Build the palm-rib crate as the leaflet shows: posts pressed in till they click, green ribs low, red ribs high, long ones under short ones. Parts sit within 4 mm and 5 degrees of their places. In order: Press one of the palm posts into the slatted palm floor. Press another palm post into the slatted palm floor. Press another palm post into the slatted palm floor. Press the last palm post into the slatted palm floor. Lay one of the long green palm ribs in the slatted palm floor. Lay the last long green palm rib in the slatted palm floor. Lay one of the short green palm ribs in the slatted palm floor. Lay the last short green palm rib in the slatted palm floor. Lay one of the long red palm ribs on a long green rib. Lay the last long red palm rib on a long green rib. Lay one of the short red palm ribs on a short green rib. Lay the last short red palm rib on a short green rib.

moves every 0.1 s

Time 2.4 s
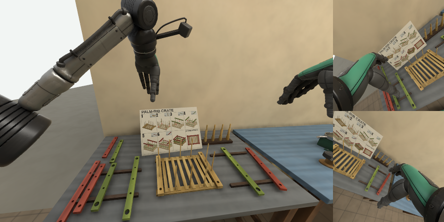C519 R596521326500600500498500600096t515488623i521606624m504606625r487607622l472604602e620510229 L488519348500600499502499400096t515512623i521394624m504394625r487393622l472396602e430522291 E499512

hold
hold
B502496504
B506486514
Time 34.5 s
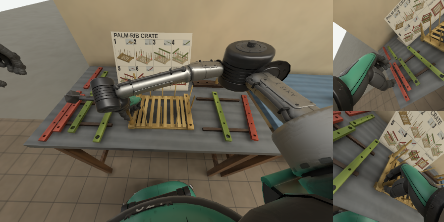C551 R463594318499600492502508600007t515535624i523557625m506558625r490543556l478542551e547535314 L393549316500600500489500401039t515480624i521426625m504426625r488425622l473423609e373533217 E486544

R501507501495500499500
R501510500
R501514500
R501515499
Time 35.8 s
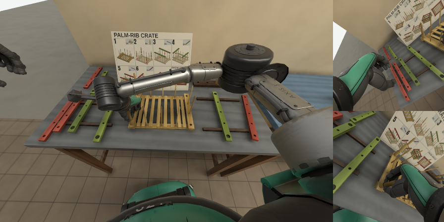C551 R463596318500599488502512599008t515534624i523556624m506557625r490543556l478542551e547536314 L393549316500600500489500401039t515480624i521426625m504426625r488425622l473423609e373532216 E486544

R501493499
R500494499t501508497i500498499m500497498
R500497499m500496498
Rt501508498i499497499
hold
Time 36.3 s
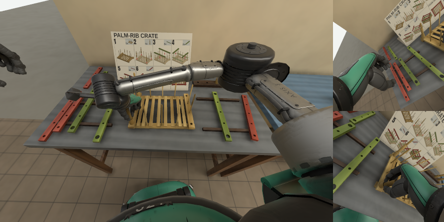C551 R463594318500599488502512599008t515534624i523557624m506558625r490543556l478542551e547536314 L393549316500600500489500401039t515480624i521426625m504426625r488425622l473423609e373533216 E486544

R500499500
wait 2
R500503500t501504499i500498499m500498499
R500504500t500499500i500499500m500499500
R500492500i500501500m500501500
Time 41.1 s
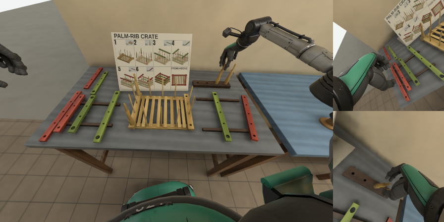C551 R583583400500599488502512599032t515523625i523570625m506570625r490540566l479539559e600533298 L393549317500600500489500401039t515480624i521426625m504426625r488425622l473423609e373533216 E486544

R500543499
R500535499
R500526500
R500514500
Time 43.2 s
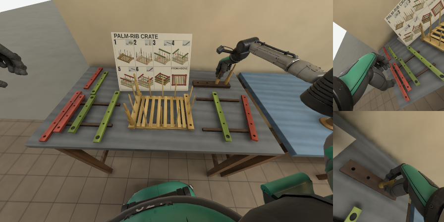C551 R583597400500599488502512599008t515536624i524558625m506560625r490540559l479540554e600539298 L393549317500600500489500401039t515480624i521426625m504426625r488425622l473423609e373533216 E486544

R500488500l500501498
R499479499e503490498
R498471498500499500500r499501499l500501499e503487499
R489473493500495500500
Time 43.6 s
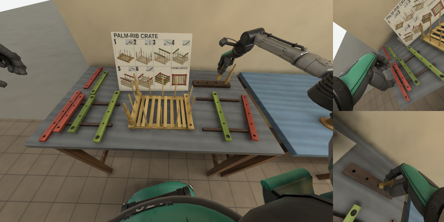C551 R583589399500599488502512599008t515536624i524558625m506560625r490541557l479541552e601535298 L393549316500600500489500401039t515480624i521426625m504426625r488425622l473423609e373533216 E486544

R475483484500489500500
R466495478499485500500r500501499l500501499
R464499476499484500500t501509497
R463500476500484500500t501510496m499494497r500501499
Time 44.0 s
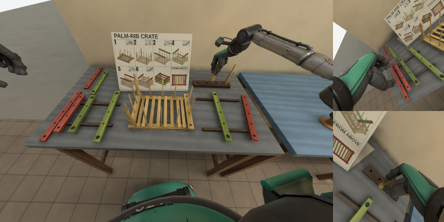C551 R569585390503599489480512597008t515536624i524558625m506560625r490542556l478542551e605535294 L393549317500600500489500401039t515480624i521426625m504426625r488425622l473423609e373533216 E486544

R463501476500484501500t501512496i499495498m499493497
R463501477499484501500i498494498
R463500477499484501500r500501500e502498498
R463500476500484500500t501510497i499496498m500494498
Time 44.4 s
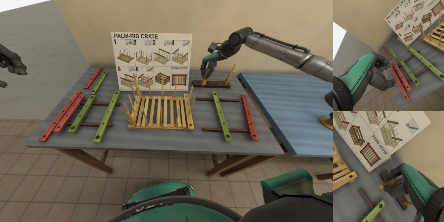C551 R553585380505599489458512590007t515537624i523558625m505559625r490543556l478542551e607535292 L393549316500600500489500401039t515480624i521426625m504426625r488425622l473423609e373533216 E486544

R463500476500484500500t501508498m501495498
R464500476499484501500t501507498i500496499
R464500477499485501500m500495498
R468500480500487500500
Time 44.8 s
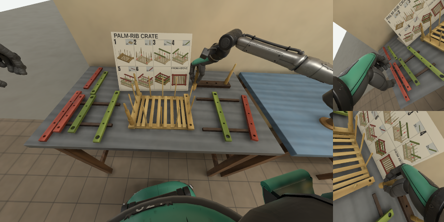C551 R538585370507599491439512578008t516536624i524558625m506559625r490543556l478542551e606535293 L393549316500600500489500401039t515480624i521426625m504426625r488425622l473423609e373533216 E486544

R476500485500489500500
R485500490500493501500
R492500494499496501500
R496500497
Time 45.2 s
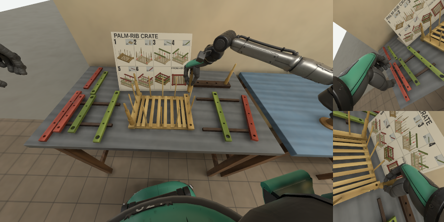C551 R532585366508599491431512572008t516536624i524558625m506559625r490543556l478542551e605536294 L393549316500600500489500401039t515480624i521426625m504426625r488425622l473423609e373533216 E486544

hold
hold
hold
R498506498501500503500
R497513496502500505500
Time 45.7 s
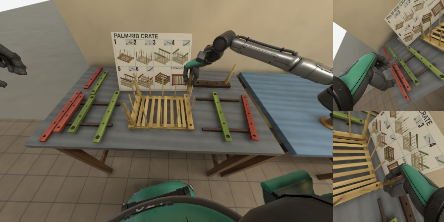C551 R531586366506599492431511572008t516536624i524558625m506559625r490543556l478542551e605536293 L393549316500600500489500401039t515480624i521426625m504426625r488425622l473423609e373533216 E486544

R498514496
R499510498501500501500e502499498
R500508500
R500508500
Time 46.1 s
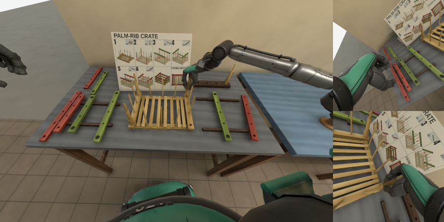C551 R531591365503600493431507572008t516536624i524558625m506559625r490543556l478542551e606537292 L393549316500600500489500401039t515480624i521426625m504426625r488425622l473423609e373533216 E486544

R500509500
R500508500
R500505500
hold
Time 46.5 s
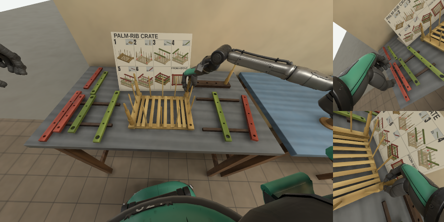C551 R531595365504600493431507572008t516536624i524558625m506559625r490543556l478542551e606538292 L393549316500600500489500401039t515480624i521426625m504426625r488425622l473423609e373533216 E486544

hold
hold
R500500500499500498500
R500501501499500496500
R500504501499500497500t499508498
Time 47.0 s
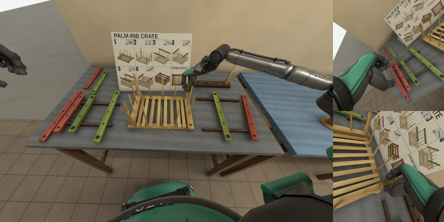C551 R531595365505600492431509572008t516536624i524558625m506559625r490543556l478542551e605538293 L393549316500600500489500401039t515480624i521426625m504426625r488425622l473423609e373533216 E486544

R500507501499500498500
R500510500
R501512500t500511496i499496498
R501513500t500513496m500495498
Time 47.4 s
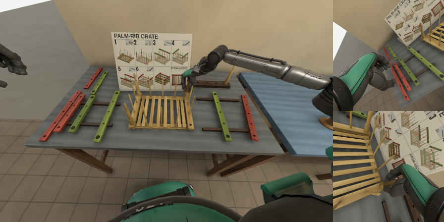C551 R530596366508599492431511572007t515535624i524556625m506558624r490543556l478542551e604539295 L393549317500600500489500401039t515480624i521426625m504426625r488425622l473423609e373533217 E486544

R502515499t500514495
R502515499m500497500
Rt501516495m500496500
Rm500497500
hold
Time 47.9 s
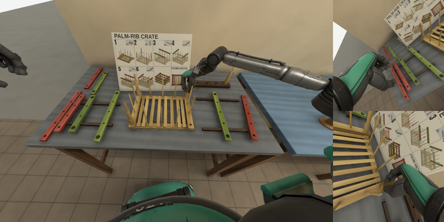C551 R530597367507600493431510572008t516533625i523555623m506556622r490543556l478542551e604539295 L393549317500600501489501401039t515480624i521426625m504426625r488425622l473423609e373533217 E486544

R503513499
R503508499
R503502499
R502498500
R501494500
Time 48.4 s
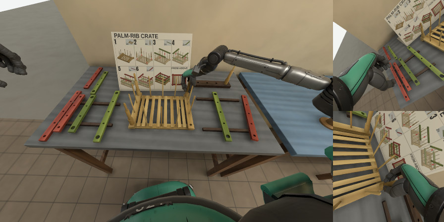C551 R530596366508599492431511572008t516535624i524556624m506558623r490543556l478542551e604539294 L393549316500600500489500401039t515480624i521426625m504426625r488425622l473423609e373533216 E486544

R501493500
R500494500t500513495i499495498m500494498
hold
R500498500
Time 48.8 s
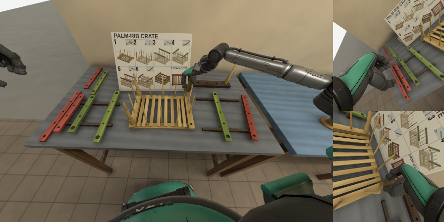C551 R531595366508599492431512572008t516535624i524557624m506559624r490543556l478542551e604538294 L393549316500600500489500401039t515480624i521426625m504426625r488425622l473423609e373533216 E486544

hold
hold
R500502500t500507498i499498499m500497499
R502505500500501500500t500500501i500501500m500499500
R509501503500504500500t500499500m500501500
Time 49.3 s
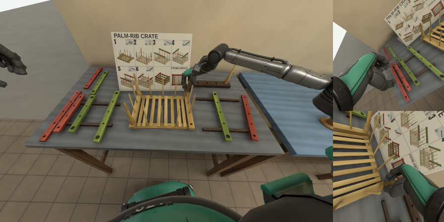C551 R531596366508599492432512572009t516534625i524557624m506559624r490543556l478542551e604539294 L393549316500600500489500401039t515480624i521426625m504426625r488425622l473423609e373533216 E486544

R518494508499508500500t500499500i500502500m500502500
R529488514499512500500t500498499i500502500m500503500
R536485517500515500500t500498499i500501499m500503500
R540484519500518500500t499491500i500508500m500509500r500498503l500498503
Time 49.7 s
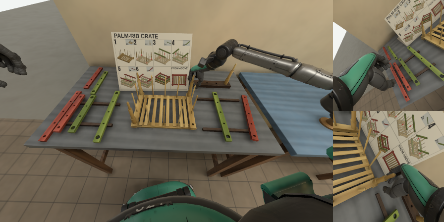C551 R540593370507599490442512580013t516533624i524560624m506561624r490543556l478542551e607537291 L393549316500600500489500401039t515480624i521426625m504426625r488425622l473423609e373533216 E486544

R541483520500518500500t499491500i500509501m500508501r500499503l500499503e507491493
R541483520500518499500r500498506l501498505
R541482521500518499500i500503501r500500504l500499504
R542482520500519500500r500500502l500500503
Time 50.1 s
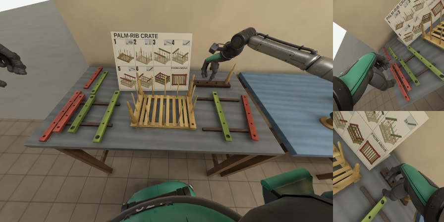C551 R559584380504599488468512594031t515524624i524569625m506569625r490541562l478540556e609534290 L393549316500600500489500401039t515480624i521426625m504426625r488425622l473423609e373533216 E486544

R542483520501519500500m500501500r500500502l500500502
R541482520501518499500
R541482520500518499500r500500502l501500501
R541483520500518500500r500500502l501500501
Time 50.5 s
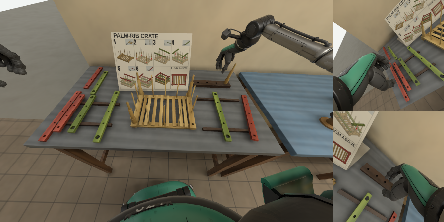C551 R576577388500599488495512599032t515523624i524570626m506570625r490541564l478540558e608533291 L393549316500600500489500401039t515480624i521426625m504426625r488425622l473423609e373533216 E486544

R541483520500518500500e492492508
R539483519500517499500r500499501l500499501
R536484517501516499500r500499501
R527489513500512499500
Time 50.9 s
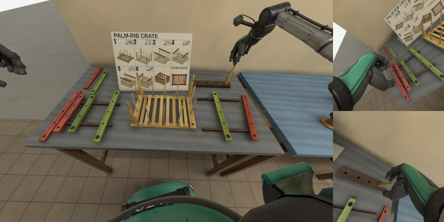C551 R593570396497599488520512597032t515523624i524570626m506570625r490540565l478539559e604530295 L393549316500600500489500401039t515480624i521426625m504426625r488425622l473423609e373533216 E486544

R518493509500508499500
R509496505500504499500
R505497503501502499500
R502498501
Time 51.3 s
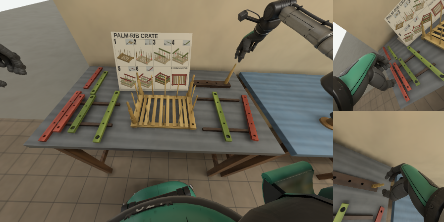C551 R598568399497599488528512595032t515523624i524570626m506570625r490540566l478539559e601529297 L393549316500600500489500401039t515480624i521426625m504426625r488425622l473423609e373533216 E486544

R501499500500501500500
hold
R499500500500500500500
hold
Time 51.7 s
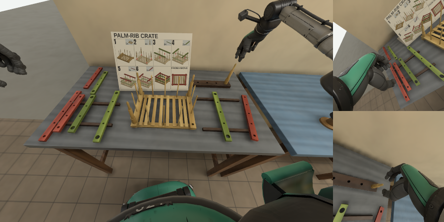C551 R598568399497599489528512595032t515523624i524570626m506570625r490540566l478539559e601529297 L393549316500600500489500401039t515480624i521426625m504426625r488425622l473423609e373533216 E486544

hold
R500510500
R500522500
R501534500
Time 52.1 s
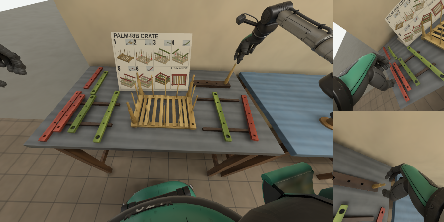C551 R598572399497599489528512595032t515523624i524570626m506570625r490540566l478539559e602530297 L393549316500600500489500401039t515480624i521426625m504426625r488425622l473423609e373533217 E486544

R501541500
R500544500
R500541499e500510500
R500533499
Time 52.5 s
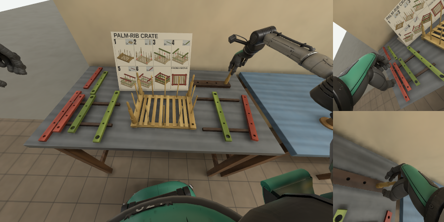C551 R598590399497599488528512595032t515523624i524570626m506570625r490540566l478539559e602536297 L393549316500600500489500401039t515480624i521426625m504426625r488425622l473423609e373533216 E486544

R500524500
R500513500
R500504500
hold
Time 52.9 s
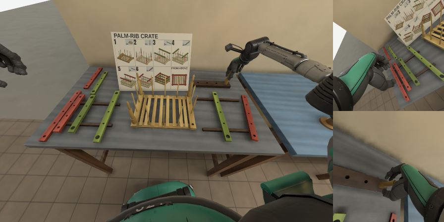C551 R598597399497599489528512595032t515523624i524570626m506570625r490540566l478539559e601538297 L393549316500600500489500401039t515480624i521426625m504426625r488425622l473423609e373533216 E486544

hold
Rt500502500i499496500m500497500
Rt500508500i499490500m500492500
Rt500511500i500488500m501488500
Rt500510500i500493499m501495500
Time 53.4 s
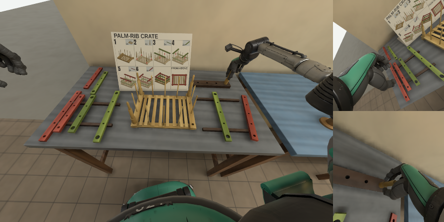C551 R598597399497599489528512595017t515530624i524561626m506563626r490540566l478539559e601538297 L393549316500600500489500401039t515480624i521426625m504426625r488425622l473423609e373533216 E486544

Rt500503500i500496499m500495500
Rt500498500m500499500
Rt500503498i499496499m500496498
Rt501510497i499494499m500495498r500500497l501501498
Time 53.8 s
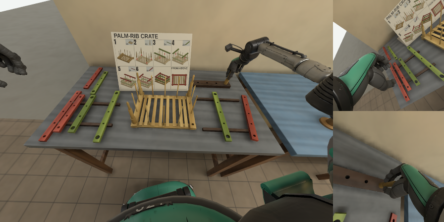C551 R598597399497599489528512595011t515532624i524557625m507559625r490540566l478539559e601538297 L393549316500600500489500401039t515480624i521426625m504426625r488425622l473423609e373533216 E486544

Rt501514496i499493498m499494497
Rr500500497l501501497
Ri499493497m499493497r500500497
Rr500500497l500500498
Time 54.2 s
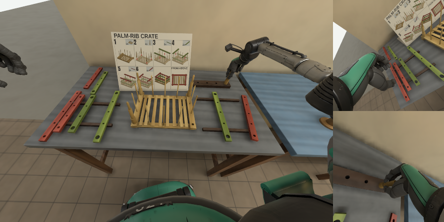C551 R598597399497599489528512595008t515535624i524556625m506558625r490540562l479540556e601538297 L393549316500600500489500401039t515480624i521426625m504426625r488425622l473423609e373533216 E486544

Rr500500497l500500498
R500498500i498494498r500500497l500500498
R500492500
R500485500500499500500r500501498l500501498
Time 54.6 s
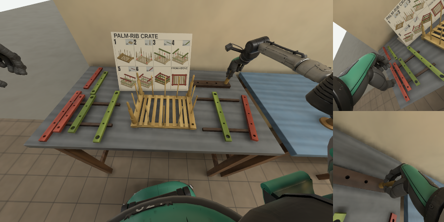C551 R598596399497599489528512595007t515534624i524555625m506558625r490540559l479540554e601538297 L393549316500600500489500401039t515480624i521426625m504426625r488425622l473423609e373533216 E486544

R500476499500497500500
R497472496500493500500
R488476486500488500500m500494498r499501499l500501498
R478483474500484500500
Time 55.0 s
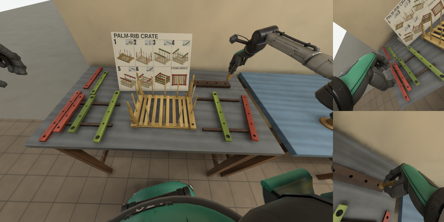C551 R597587398498599489521512597007t515534624i523555625m505558625r490541557l478541552e605535294 L393549316500600500489500401039t515480624i521426625m504426625r488425622l473423609e373533216 E486544

R472489465499483500500
R469492462499482501500r500501499
R468493462499481501500
R468494462499481501500
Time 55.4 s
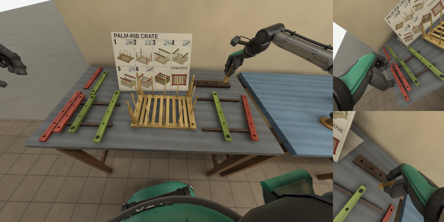C551 R584582382501599489493511599007t515534624i523556625m506558625r490542556l478542551e614534283 L393549316500600500489500401039t515480624i521426625m504426625r488425622l473423609e373533217 E486544

R467495461499481501500
R467494461499481501500
R468494461499481501500
R468494461499482500500
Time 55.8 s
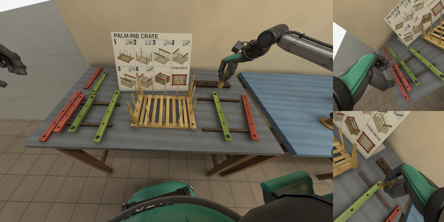C551 R571579366504599489466512593007t515534624i523556625m506558625r490542556l478542551e619533275 L393549316500600500489500401039t515480624i521426625m504426625r488425622l473423609e373533216 E486544

R468494462500482500500
R467494462499481501500
R467494461499481501500
R468494461499481501500
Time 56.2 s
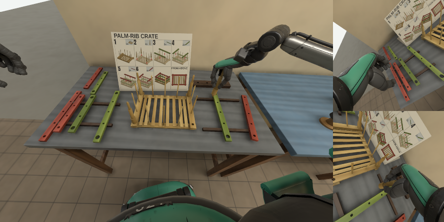C551 R557577350507599491442511581007t515534624i523556625m506558625r490542556l478542551e622532269 L393549316500600500489500401039t515480624i521426625m504426625r488425622l473423609e373533216 E486544

R468494461499481501500
R468494461499481500500
R467494462499482500500
R468494463499482501500
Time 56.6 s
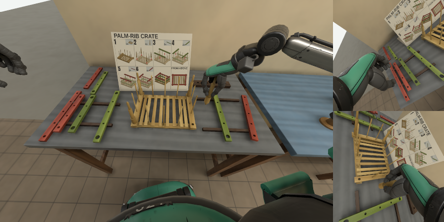C551 R544574333510599493423512562007t515534624i523556625m506558625r490542556l478542551e622531268 L393549316500600500489500401039t515480624i521426625m504426625r488425622l473423609e373533217 E486544

R471499465499482501500
R475506469499482500500
R480518477500483500500
R486526484500485501500
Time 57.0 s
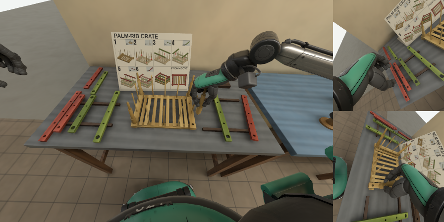C551 R533577321511599496409512540007t515534624i523556625m506558625r490542556l478542551e621532270 L393549317500600500489500401039t515480624i521426625m504426625r488425622l473423609e373533217 E486544

R493526491499489501500
R498521496499493500500
R500513499500496500500
R500507500
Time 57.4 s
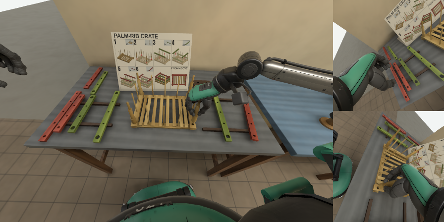C551 R531586318512599496405512529007t515534624i523556625m506558625r490542556l478542551e621534271 L393549316500600500489500401039t515480624i521426625m504426625r488425622l473423609e373533216 E486544

hold
hold
hold
R504505500501499502500t500511496i498493497r500501500
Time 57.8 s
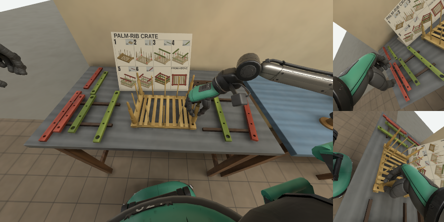C551 R531587318511599497405512528007t515534624i523556625m506558625r490542556l478542551e621534271 L393549316500600500489500401039t515480624i521426625m504426625r488425622l473423609e373533216 E486544

R507511501503499504500
R506512501502500503500
R503509500
R500508500
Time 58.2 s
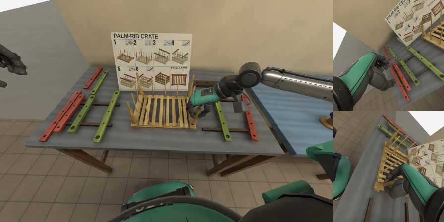C551 R533591319508600499404508528007t514534623i523555625m506558625r490543556l478542551e622533268 L393549316500600500489500401039t515480624i521426625m504426625r488425622l473423609e373533217 E486544

R500508500
R500508500
R500508500
R500505499
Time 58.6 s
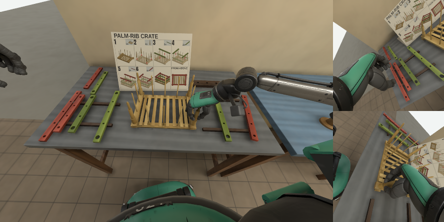C551 R533595319508600499404508528007t514534623i523555625m506558625r490543556l478542551e622534268 L393549316500600500489500401039t515480624i521426625m504426625r488425622l473423609e373533216 E486544

hold
hold
hold
R500502502499500498500
R500504503498500496500
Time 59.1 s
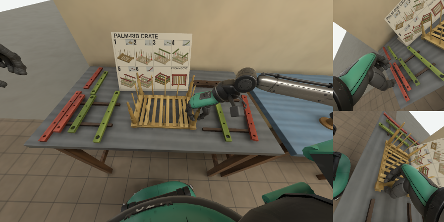C551 R533595319508600499404508528007t514534623i523555625m506558625r490543556l478542551e622534269 L393549316500600500489500401039t515480624i521426625m504426625r488425622l473423609e373533216 E486544

R501508502
R501513501
R502516500t502512497
R503517501t503514496i500496499
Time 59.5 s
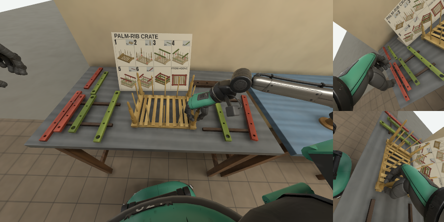C551 R533597320510599498405511528007t513532624i522553623m505555624r490543556l478542551e621535271 L393549317500600501489501401039t515480624i521426625m504426625r488425622l473423609e373533217 E486544

hold
R505516501
hold
hold
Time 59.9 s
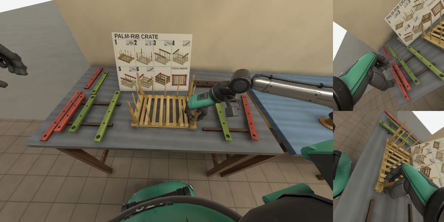C551 R532597320510599498405510528007t514530624i523551622m506554623r490543556l478542551e621536272 L393549317500600501489501401039t515480624i521426625m504426625r488425622l473423609e373533217 E486544

R505509501
R505503501
R505499501
R504495501499500499500
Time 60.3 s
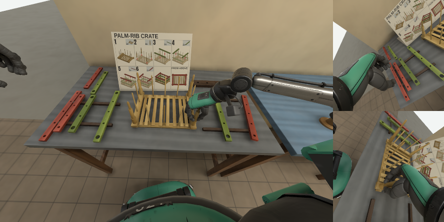C551 R533597319511599497405511528007t514532624i523553624m506556624r490543556l478542551e621535270 L393549316500600500489500401039t515480624i521426625m504426625r488425622l473423609e373533217 E486544

R502494501
R500494500t502511497i499495498m500495497
hold
Rm500494497
